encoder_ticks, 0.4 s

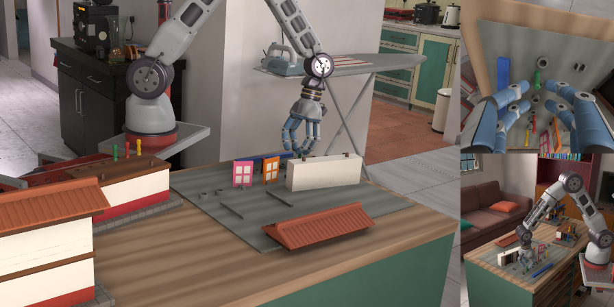R joints -20 30 115 -16 47 53, 730 111 58, -9 -25 -96, 94 -35 0, 23, tips 19 -19 146, 18 19 147, -18 20 146, -18 -20 147. Torso joints 398. Base. Camera 1217 -1428 603, -39 86 -34, 90 43 5
1817,2390,3351,1866,2578,2647,23,19,-19,146,18,19,147,-18,20,146,-18,-20,147,398,0,0,2048

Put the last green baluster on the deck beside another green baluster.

1817,2390,3351,1866,2578,2647,11,19,-13,146,18,12,147,-18,14,146,-18,-13,147,398,0,0,2048
